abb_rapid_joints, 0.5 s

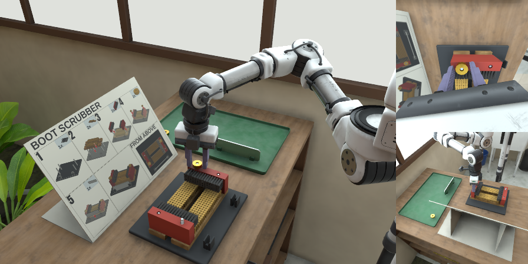R joints 47 108 -86 116 -72 86 140, 657 98 103, 0 0 -100, -94 -33 0, 36. Torso joints 590. Base. Camera 203 733 729, 48 -68 -55, -82 -57 -2
MoveAbsJ [47.1,107.8,-86.0,116.4,-72.3,85.8,139.8], vmax, fine, tool0;
g_MoveTo 35.8;
Set_torso [590.5];
Set_base [0.0,0.0,0.0];

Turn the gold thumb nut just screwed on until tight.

MoveAbsJ [46.5,101.6,-82.5,116.3,-76.1,91.7,80.9], vmax, fine, tool0;
Set_torso [591.4];
Set_base [-0.2,0.2,0.0];
